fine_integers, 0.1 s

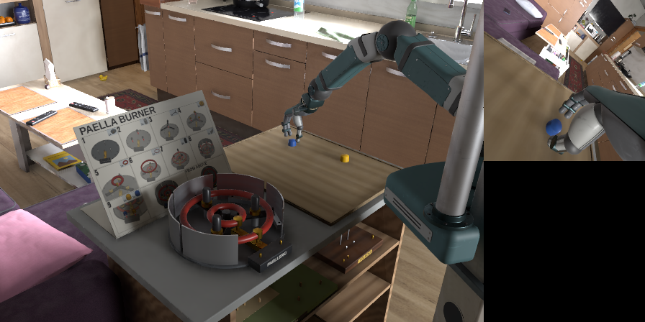R 749 191 45, 0 0 -100, 97 25 0, 46, tips 15 16 124, 24 77 125, 6 77 125. Base. Camera -710 750 751, 86 -22 -46, -24 -97 1
74880,19144,4455,19254,24824,-32,4560,1513,1631,12408,2353,7668,12539,601,7715,12492,0,0,0

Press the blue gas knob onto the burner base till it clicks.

74890,19158,2940,19244,24817,3,4559,1532,1626,12405,2352,7681,12539,599,7721,12488,-2,0,1
